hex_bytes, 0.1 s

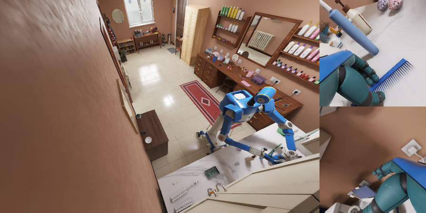R 1114 1223 289, 97 1 25, 23 31 -92, 96, tips 15 -12 123, 21 106 124, 4 106 125. L 1314 1554 336, 0 100 -1, 97 0 23, 23, tips 15 -25 124, 21 -62 124, 4 -64 125. Base. Camera 1570, -5 77 63, 100 6 0

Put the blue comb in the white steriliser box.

8008008008008008000008008008008008008008008008008017FD7F6800800800ED98007F27FD80080D7FD80080E801800800800
